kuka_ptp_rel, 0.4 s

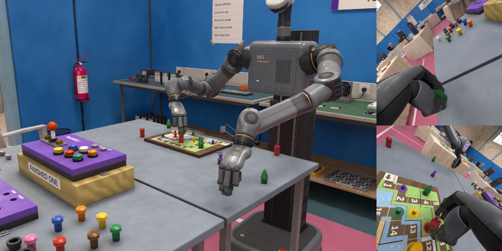R joints -19 47 10 130 72 -74 -35, 411 -317 76, 1 1 -100, 61 79 1, 31, tips 17 23 123, 26 70 124, 6 71 125, -13 40 66. L joints 66 37 -79 60 47 -46 66, 775 194 55, 3 -1 -100, -98 -17 -3, 14, tips 16 -31 123, 25 -63 125, 6 -60 125, -13 -40 64. Torso joints 643. Base. Camera 1618 742 511, -74 -62 -25, -64 77 0

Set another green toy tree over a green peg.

R: PTP_REL {A1 -1.80, A2 0.51, A3 9.95, A4 -5.79, A5 3.74, A6 -1.20, A7 -0.61}
R: GRIP(32.4)
L: PTP_REL {A1 1.33, A2 8.90, A3 1.74, A4 21.26, A5 -1.45, A6 -6.88, A7 1.21}
L: GRIP(0.0)
L: SET_thumb({thumb_x 0.6, thumb_y -3.6, thumb_z -0.9})
L: SET_index({index_x 0.0, index_y 2.5, index_z -1.2})
L: SET_middle({middle_x 0.0, middle_y 2.4, middle_z -0.6})
L: SET_ring({ring_x -0.1, ring_y 0.0, ring_z -3.9})
